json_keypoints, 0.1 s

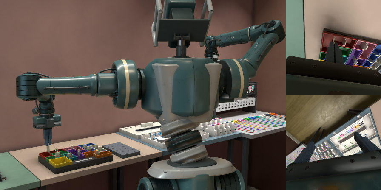R 385 -288 317, 0 0 -100, 0 100 0, 110. L 344 496 84, 0 0 -100, 39 -92 0, 1. Base. Camera -1175 444 516, 96 -24 -15, -24 -97 0
{"right": {"points": [384.9, -287.6, 436.7, 384.9, -352.6, 316.7, 384.9, -222.6, 316.7]}, "left": {"points": [343.0, 496.1, 204.2, 347.7, 486.1, 84.2, 339.5, 505.8, 84.1]}, "base": [0.0, 0.0, 0.000]}

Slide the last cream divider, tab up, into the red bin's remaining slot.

{"left": {"points": [343.0, 496.1, 199.2, 347.5, 486.6, 79.2, 339.7, 505.3, 79.1]}}
